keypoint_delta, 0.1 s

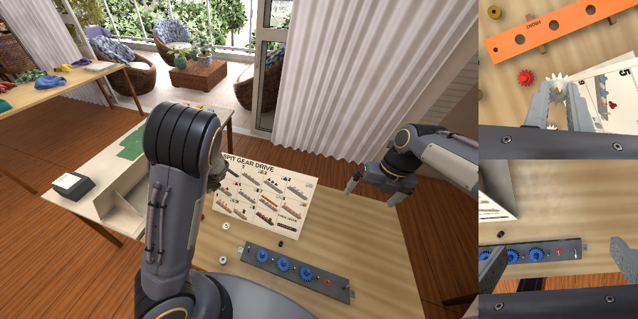R 400 475 312, 0 100 0, 94 0 -35, 110. L -133 624 456, -25 92 29, 74 0 67, 17. Base. Camera 1597, 0 71 71, 100 0 0

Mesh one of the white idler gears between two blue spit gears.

L533496458484500485510499505 B500500500
